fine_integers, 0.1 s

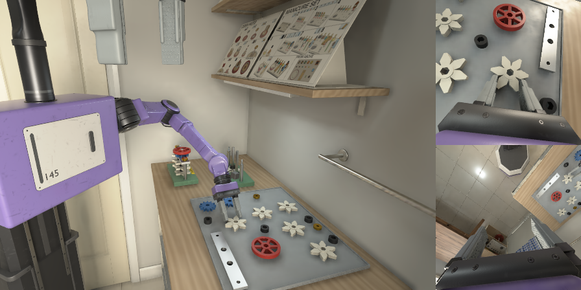R 508 -166 581, 0 0 -100, 0 100 0, 94. L 428 374 27, 47 -45 -76, -69 -72 0, 46. Base. Camera 702 -416 572, -37 88 -30, 92 39 1
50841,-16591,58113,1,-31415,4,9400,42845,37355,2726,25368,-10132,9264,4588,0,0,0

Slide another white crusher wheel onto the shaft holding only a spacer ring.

50854,-16574,58112,9,-31413,4,9400,42856,37368,3410,25368,-10142,9256,3589,0,1,-4
